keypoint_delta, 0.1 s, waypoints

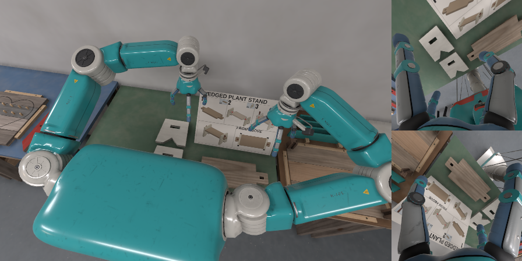R 281 521 362, 0 100 0, -98 0 19, 126, tips 0 -73 123, 96 0 108, 0 72 123, -96 0 108. L -15 519 496, 0 100 0, 100 0 2, 106, tips 0 60 123, 95 0 110, 0 -59 123, -95 0 110. Base. Camera 878, 2 82 57, 100 -2 0

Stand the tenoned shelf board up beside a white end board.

R500500500500500500500500499t500500500i500500500r500500500 L507551479476500525523500476t500492500i502500499m500515500r498500499 B500500500
